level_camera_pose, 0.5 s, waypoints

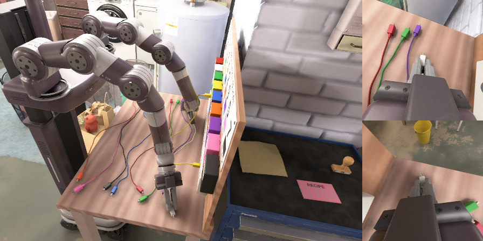R 28 749 412, 20 70 -68, -96 0 -28, 13. L 104 748 1031, 0 70 71, 100 -1 0, 13. Base. Camera 769, 5 63 77, 100 -8 0
R507687353520570432404500472013 L526687508500570571600499500013 B500500500

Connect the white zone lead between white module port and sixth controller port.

R487654372539571441416500445000 L523668506537570561586499448000
